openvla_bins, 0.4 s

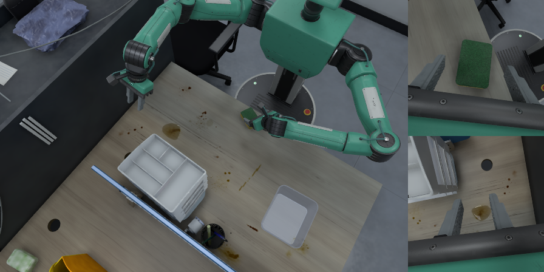R -246 -118 1037, -22 63 75, -78 -57 26, 40. L 239 -95 1359, -29 -27 92, 89 -43 16, 90. Camera 1311, -2 -39 -92

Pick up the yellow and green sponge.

128 128 128 128 128 128 92 128 128 137 128 128 128 208
